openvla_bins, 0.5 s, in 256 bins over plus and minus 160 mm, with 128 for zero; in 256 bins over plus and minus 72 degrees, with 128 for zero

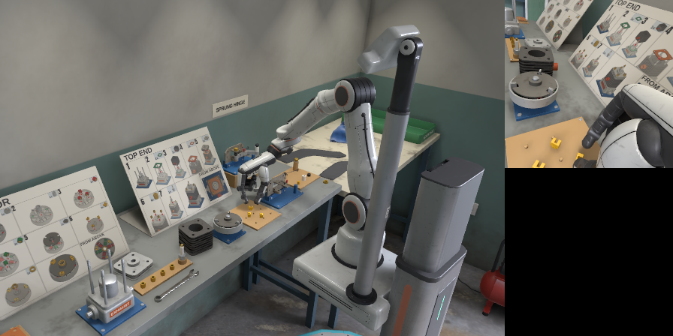R -4 122 1665, -6 99 10, -99 -5 -11, 7, tips 21 46 176, 22 86 178, 9 62 106, -14 58 94, -30 55 85. Base. Camera 875, 5 -90 -43

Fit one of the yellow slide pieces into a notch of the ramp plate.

128 141 131 128 128 128 13 128 128 128 128 128 128 128 128 128 128 128 128 128 128 128 128 128 128
